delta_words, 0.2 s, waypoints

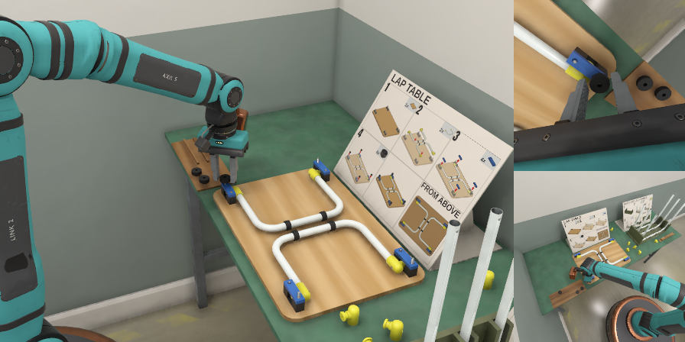R -87 783 1207, 1 100 0, -96 1 27, 33. Camera 1546, -1 54 84, 100 1 0

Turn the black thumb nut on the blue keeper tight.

R near 1 ccw 39
